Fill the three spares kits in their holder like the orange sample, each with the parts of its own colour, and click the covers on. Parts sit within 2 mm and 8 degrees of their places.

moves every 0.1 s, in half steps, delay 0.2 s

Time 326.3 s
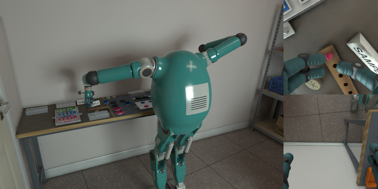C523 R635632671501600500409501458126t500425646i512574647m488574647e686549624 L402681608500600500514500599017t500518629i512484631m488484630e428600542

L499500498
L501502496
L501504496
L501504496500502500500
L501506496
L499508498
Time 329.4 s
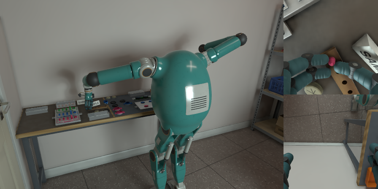C523 R635632672501600500409501458126t500425646i512574647m488574647e686549624 L402686606500600500515500599005t500513630i512489631m488494630e429602542

L500482500
L502478499
L500480500
L500484500
L500492500
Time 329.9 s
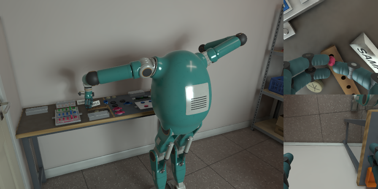C523 R635632672501600500409501458126t500425646i512574647m488574647e686549624 L402682606500600500515500599004t500512629i512490630m488492630e429599541

hold
hold
hold
L498486494500506500500
L495472485500516500500
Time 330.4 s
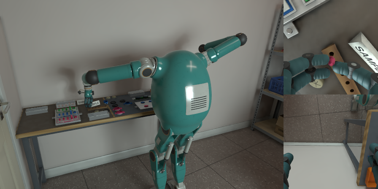C523 R635632672501600500409501458126t500425646i512574647m488574647e686549624 L402680606500600500515500599004t500512629i512490630m488492630e428598541

L482466462500530500500
L472470438500544500500
L464478422500558500500
L458488413500568500500
L456496412500572500500
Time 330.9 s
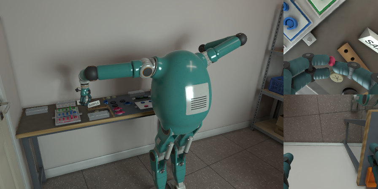C523 R635632672501600500409501458126t500425646i512574647m488574647e686549624 L397673596500600500541500591004t500512629i512490630m488492630e429590535

L458500411500574500500
L457504409500572500500
L457508409498568501500
L464516422499556503500
L472522440501540502500
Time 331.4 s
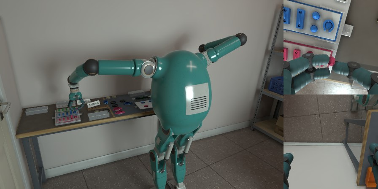C523 R635633672501600500409501458126t500425646i512574647m488574647e686549624 L387672574500600500586499552004t500512629i512490630m488492630e431578526

L484526466500524500500
L493526487500512500500
L499516498500506500500
hold
hold
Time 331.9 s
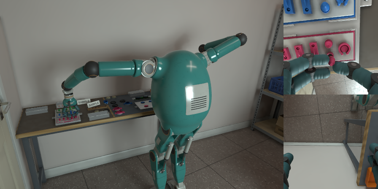C523 R635632672501600500409501458126t500425646i512574647m488574647e686549624 L380678560500600500598500520004t500512629i512490630m488492630e432581523

L500500500
L497502499
L497506499
L499508498
L499508498
L499508498
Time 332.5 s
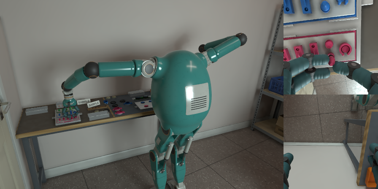C523 R635632672501600500409501458126t500425646i512574647m488574647e686549624 L380679560500600500598500520004t500512629i512490630m488492630e432582523

L500508500
L500510500
L500510500
hold
hold
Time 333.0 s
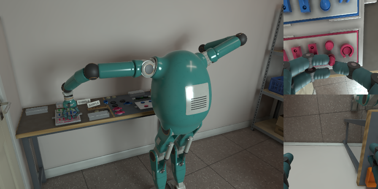C523 R635632672501600500409501458126t500425646i512574647m488574647e686549624 L380681560500600500598500520004t500512629i512490630m488492630e432584523

hold
hold
hold
hold
hold
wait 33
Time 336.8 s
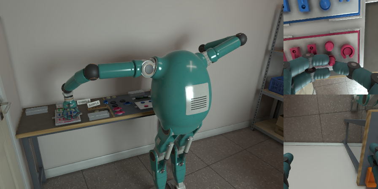C523 R635632672501600500409501458126t500425646i512574647m488574647e686549624 L380682560500600500598500520004t500512629i512490630m488492630e432585523

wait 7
Lt500499499i500501499
Lt500499500i500501500
Lt500501500i500499500m500499500
Lt500503500i500497500m500497500
Lt500504500i500497500m500496500
Lm500497500
Lt500501500m500497500
Lm500498501
Lm500498501
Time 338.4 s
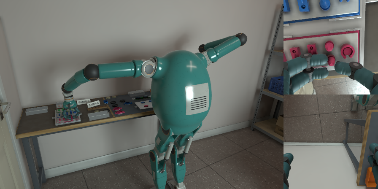C523 R635632672501600500409501458126t500425646i512574647m488574647e686549624 L380682560500600500598500520009t500515629i512487631m488489630e432585523

hold
L500494500
L500480500500498500500
L500462500500486500500
L501446502500460500500
L500440513499434498500
L501442525499418498500
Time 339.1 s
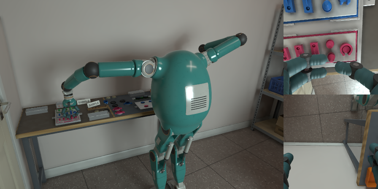C523 R635632672501600500409501458126t500425646i512574647m488574647e686549624 L380678560500600500597500524011t500515629i512486631m488487630e432580523

L500452536499410498500
L500468547499406498500
L500484555499404498500
L500494559499404498500
L500504559500412500500
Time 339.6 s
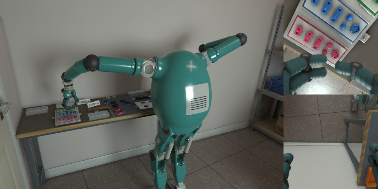C523 R635632672501600500409501458126t500425646i512574647m488574647e686549624 L380664566500600500561500579011t500515629i512486631m488487630e432573526

L500512553500424500500
L501518540500442500500
L501520525500462500500
L500518513500478500500
L499508504500490500500
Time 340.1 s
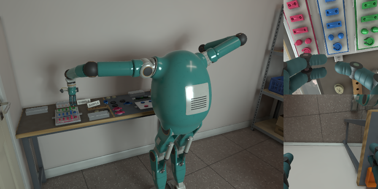C523 R635633672501600500409501458126t500425646i512574647m488574647e686549624 L380666582500600500481500598012t500515629i512486631m488487630e429584532

L500502500
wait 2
Lt500501501i500498501m500498501
Lt500511510i500489509m500488509
Lt500530518i500468518m500468518
Lt500549516i500450516m500450516
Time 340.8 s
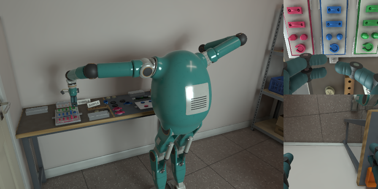C523 R635632672501600500409501458126t500425646i512574647m488574647e686549624 L380668584500600500471500596012t500515629i512486631m488486631e429586533

Lt500547507i500452507m500453507
Lt500532499
Lt500516497i500486497m500486497
Lt500506498i500495498m500494498
hold
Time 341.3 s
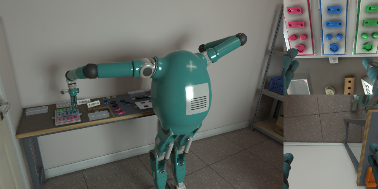C523 R635632672501600500409501458126t500425646i512574647m488574647e686549624 L380668584500600500471500596121t500569647i512431649m488432648e429586533

L503496501t500494499i500506499m500506499
L509486507t500488500i500511500m500512500
L521476518t500488500i500511500m500512500
L542474534t500490500i500511500m500511500
L560478549500498500500t500493500i500511500m500511500
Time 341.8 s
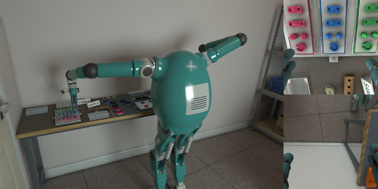C523 R635632672501600500409501458126t500425646i512574647m488574647e686549624 L381667585500600500471500596119t500569646i512433647m488433647e429585533

L571486557t500495500i500511500m500511500
L578490564500498500500t500495500i500511500m500511500
L581496567t500494500i500511500m500510500
L581498567499498498500t500493500i500504500m500505500
L581498567499496498500t500492500i500504500m500504500
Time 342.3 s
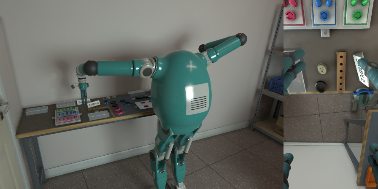C523 R635632672501600500409501458126t500425646i512574647m488574647e686549624 L397662598500600500470500595090t500557646i512449647m488450647e429582534

L580500565t500491500
L580500565502498499500t500501500i500503500m500503500
L581500567502496499500t500502500i500501500m500501500
L580500565t500498500i500501500
L581500567500498500500t500498500m500501500
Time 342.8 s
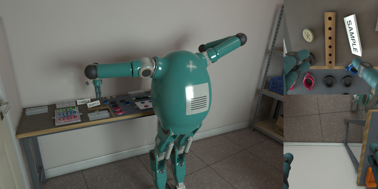C523 R635632672501600500409501458126t500425646i512574647m488574647e686549624 L420661616500600500468500595073t500547646i512456647m488457647e427591544

L579498567500498500500t500497500i500502500m500502500
L580500565500496500500t500501500i500500499m500500499
L580500565t500498500i500502500m500502500
L581500567500498500500t500499499i500499500m500499500
L580500565500496500500t500498499i500501500m500501500
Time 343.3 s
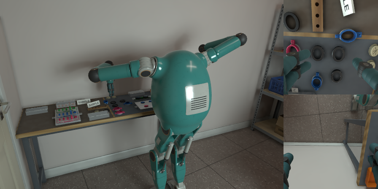C523 R635632672501600500409501458126t500425646i512574647m488574647e686549624 L440661633500600500465500594072t500547646i512457647m488458647e429601562

L580500565i500499500m500499500
L580500565500498500500t500499500m500499500
L583500566502498499500
L580500565
L580502565500498500500
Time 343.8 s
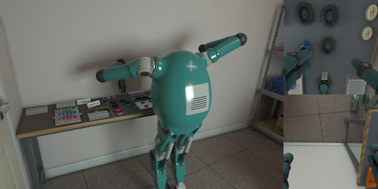C523 R635632672501600500409501458126t500425646i512574647m488574647e686549624 L464661653500600500463500593070t500545645i512457647m488458646e437609585

L580504565500496500500
L580512565
L578522564
L569532556500498500500
L551542541
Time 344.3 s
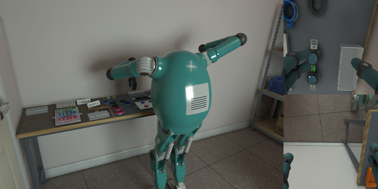C523 R635632672501600500409501458126t500425646i512574647m488574647e686549624 L486663671500600500460500592070t500544645i512457647m488458647e452611607

L530544523
L512538511
L503524503
L500512500
hold
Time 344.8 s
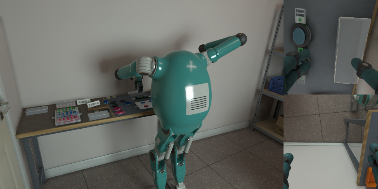C523 R635633672501600500409501458126t500425646i512574647m488574647e686549624 L498672681500600499460501591070t500544645i512457647m488458647e464615616

hold
hold
L500504500
L501508497
L501510497
L501510497
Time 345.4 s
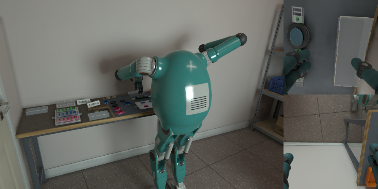C523 R635632672501600500409501458126t500425646i512574647m488574647e686549624 L498675681500600500460500591070t500544645i512457647m488458647e464615615

L502510499
L502508499
L500506500
L500506500
L500508500
